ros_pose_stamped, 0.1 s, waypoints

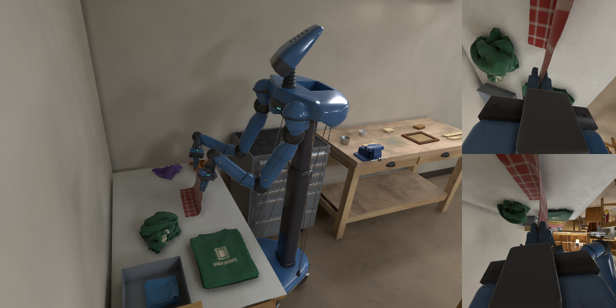R 501 -258 185, 18 78 -61, -98 8 -18, 6. L 502 3 186, 31 9 -95, -95 2 -31, 6. Base. Camera 733 1431 1206, -24 -85 -48, -97 25 3
right_pose: {position: {x: 0.5013, y: -0.2581, z: 0.1853}, orientation: {x: -0.635, y: 0.632, z: 0.235, w: 0.377}}
right_gripper: {position: 0.0062}
left_pose: {position: {x: 0.5024, y: 0.0030, z: 0.1861}, orientation: {x: -0.696, y: 0.699, z: -0.076, w: 0.144}}
left_gripper: {position: 0.0064}
base: {forward: 0.0000, left: 0.0000, turn_left: 0.000}

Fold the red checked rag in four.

right_pose: {position: {x: 0.4515, y: -0.2575, z: 0.1562}, orientation: {x: -0.652, y: 0.613, z: 0.205, w: 0.397}}
right_gripper: {position: 0.0054}
left_pose: {position: {x: 0.4513, y: 0.0037, z: 0.1565}, orientation: {x: -0.697, y: 0.699, z: -0.074, w: 0.142}}
left_gripper: {position: 0.0037}
base: {forward: -0.0001, left: -0.0006, turn_left: 0.000}
